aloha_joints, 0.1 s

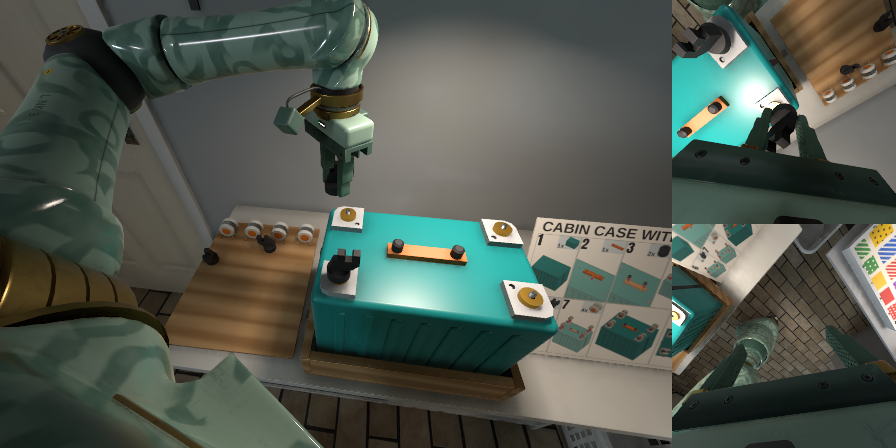R joints 117 -23 67 96 -2 159 29, 415 -391 500, 0 0 -100, 0 -100 0, 110. L joints 117 59 -94 114 144 -120 77, 437 279 352, -1 0 -100, 32 95 0, 34. Torso joints 306. Base. Head 38 45. Camera 143 50 624, 56 43 -71, 61 -79 0
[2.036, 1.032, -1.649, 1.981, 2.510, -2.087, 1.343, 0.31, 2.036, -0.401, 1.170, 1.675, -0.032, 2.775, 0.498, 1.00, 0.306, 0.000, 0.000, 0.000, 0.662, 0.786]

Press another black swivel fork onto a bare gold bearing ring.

[2.058, 0.971, -1.656, 1.931, 2.524, -2.075, 1.408, 0.00, 2.038, -0.402, 1.171, 1.675, -0.034, 2.775, 0.498, 1.00, 0.306, 0.000, 0.000, 0.000, 0.662, 0.786]
